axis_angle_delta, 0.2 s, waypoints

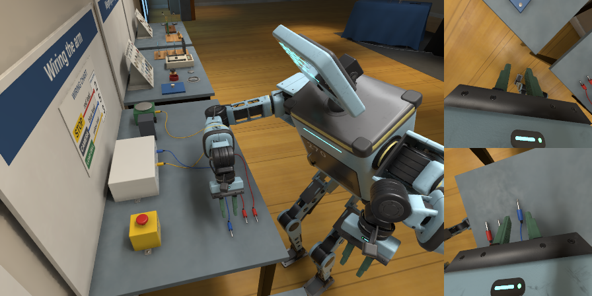R 528 -40 77, 12 38 -92, 94 -33 -2, 31. L 403 334 194, 20 5 -98, 20 -98 -1, 31. Base. Camera 842 463 818, -40 -69 -61, -86 51 -2

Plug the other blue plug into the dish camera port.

right position: 0.1 0.2 -2.8
base: 0.0 0.0 0.0
